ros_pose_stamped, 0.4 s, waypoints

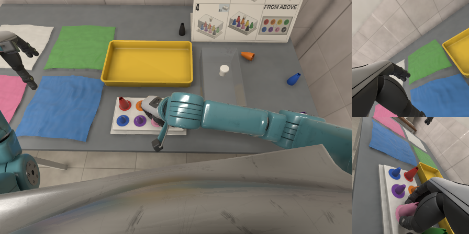R 343 22 43, 0 0 -100, 82 58 0, 23, tips 14 27 124, 21 65 125, 4 65 125. L 481 330 182, 0 0 -100, -98 -19 0, 96, tips 15 12 123, 21 -106 124, 4 -106 125. Base. Head -9 66. Camera 118 -9 547, 40 -6 -91, -15 -99 0
right_pose: {position: {x: 0.3429, y: 0.0218, z: 0.0431}, orientation: {x: 0.461, y: 0.888, z: 0.001, w: 0.002}}
right_gripper: {position: 0.0231}
right_thumb: {thumb_x: 0.0143, thumb_y: 0.0270, thumb_z: 0.1239}
right_index: {index_x: 0.0209, index_y: 0.0655, index_z: 0.1253}
right_middle: {middle_x: 0.0040, middle_y: 0.0646, middle_z: 0.1249}
left_pose: {position: {x: 0.4815, y: 0.3299, z: 0.1825}, orientation: {x: 0.770, y: -0.638, z: 0.001, w: 0.001}}
left_gripper: {position: 0.0960}
left_thumb: {thumb_x: 0.0152, thumb_y: 0.0120, thumb_z: 0.1231}
left_index: {index_x: 0.0212, index_y: -0.1057, index_z: 0.1242}
left_middle: {middle_x: 0.0041, middle_y: -0.1062, middle_z: 0.1253}
base: {forward: 0.0000, left: 0.0000, turn_left: 0.000}
head: {pan: -0.150, tilt: 1.149}

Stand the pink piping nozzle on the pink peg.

right_pose: {position: {x: 0.3440, y: 0.0217, z: 0.0392}, orientation: {x: 0.461, y: 0.888, z: 0.002, w: 0.002}}
right_gripper: {position: 0.0085}
right_thumb: {thumb_x: 0.0148, thumb_y: 0.0359, thumb_z: 0.1220}
right_index: {index_x: 0.0212, index_y: 0.0599, index_z: 0.1244}
right_middle: {middle_x: 0.0041, middle_y: 0.0620, middle_z: 0.1240}
left_pose: {position: {x: 0.4813, y: 0.3300, z: 0.1825}, orientation: {x: 0.770, y: -0.638, z: 0.001, w: 0.001}}
head: {pan: -0.151, tilt: 1.149}
